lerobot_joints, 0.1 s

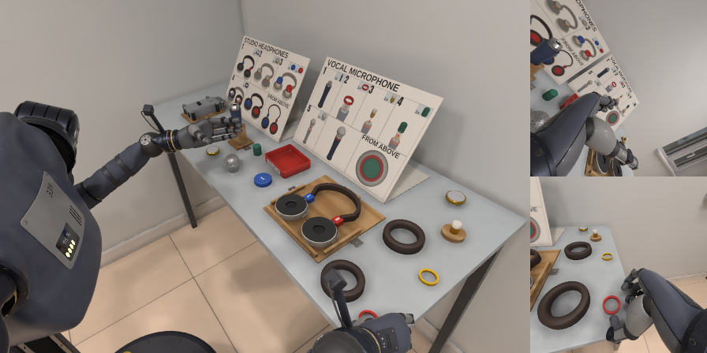R joints 20 22 -11 101 -145 68 -143, 596 -179 23, 9 54 -84, 99 -17 0, 33, tips 16 14 109, 16 80 110, 6 44 75, -9 40 66, -21 39 60. L joints -28 17 35 131 97 -32 38, 419 330 202, 61 -78 16, -79 -62 2, 96, tips 15 12 123, 21 -106 124, 4 -106 125, -13 -107 122, -28 -104 102. Torso joints 642. Base. Camera 373 -433 637, 15 77 -62, 96 -26 -9
{"right_j1.pos": 20.0, "right_j2.pos": 22.0, "right_j3.pos": -10.5, "right_j4.pos": 101.0, "right_j5.pos": -144.5, "right_j6.pos": 68.3, "right_j7.pos": -143.1, "right_grip.pos": 34, "right_thumb_x.pos": 15.5, "right_thumb_y.pos": 14.1, "right_thumb_z.pos": 108.9, "right_index_x.pos": 15.5, "right_index_y.pos": 80.2, "right_index_z.pos": 109.8, "right_middle_x.pos": 6.0, "right_middle_y.pos": 43.9, "right_middle_z.pos": 74.7, "right_ring_x.pos": -9.4, "right_ring_y.pos": 40.2, "right_ring_z.pos": 66.3, "right_little_x.pos": -20.9, "right_little_y.pos": 39.0, "right_little_z.pos": 59.9, "left_j1.pos": -28.0, "left_j2.pos": 16.6, "left_j3.pos": 35.4, "left_j4.pos": 130.8, "left_j5.pos": 97.0, "left_j6.pos": -31.9, "left_j7.pos": 37.9, "left_grip.pos": 100, "left_thumb_x.pos": 15.0, "left_thumb_y.pos": 12.0, "left_thumb_z.pos": 123.1, "left_index_x.pos": 21.1, "left_index_y.pos": -105.6, "left_index_z.pos": 124.2, "left_middle_x.pos": 4.0, "left_middle_y.pos": -106.2, "left_middle_z.pos": 125.3, "left_ring_x.pos": -12.6, "left_ring_y.pos": -106.9, "left_ring_z.pos": 121.5, "left_little_x.pos": -28.1, "left_little_y.pos": -104.4, "left_little_z.pos": 102.2, "t1.pos": 642.0, "forward.pos": 0.0, "left.pos": 0.0, "turn_left.pos": 0.0}

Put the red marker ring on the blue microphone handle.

{"right_j1.pos": 19.3, "right_j2.pos": 20.6, "right_j3.pos": -12.2, "right_j4.pos": 99.2, "right_j5.pos": -146.4, "right_j6.pos": 65.7, "right_j7.pos": -143.0, "right_grip.pos": 34, "right_thumb_x.pos": 15.5, "right_thumb_y.pos": 13.9, "right_thumb_z.pos": 108.9, "right_index_x.pos": 15.5, "right_index_y.pos": 80.2, "right_index_z.pos": 109.7, "right_middle_x.pos": 6.0, "right_middle_y.pos": 43.9, "right_middle_z.pos": 74.8, "right_ring_x.pos": -9.4, "right_ring_y.pos": 40.2, "right_ring_z.pos": 66.1, "right_little_x.pos": -20.7, "right_little_y.pos": 39.0, "right_little_z.pos": 60.0, "left_j1.pos": -28.0, "left_j2.pos": 16.6, "left_j3.pos": 35.4, "left_j4.pos": 130.8, "left_j5.pos": 97.0, "left_j6.pos": -31.9, "left_j7.pos": 37.9, "left_grip.pos": 100, "left_thumb_x.pos": 15.0, "left_thumb_y.pos": 12.0, "left_thumb_z.pos": 123.1, "left_index_x.pos": 21.1, "left_index_y.pos": -105.6, "left_index_z.pos": 124.2, "left_middle_x.pos": 4.0, "left_middle_y.pos": -106.2, "left_middle_z.pos": 125.3, "left_ring_x.pos": -12.6, "left_ring_y.pos": -106.9, "left_ring_z.pos": 121.5, "left_little_x.pos": -28.1, "left_little_y.pos": -104.4, "left_little_z.pos": 102.2, "t1.pos": 642.1, "forward.pos": -0.3, "left.pos": 0.0, "turn_left.pos": 0.0}
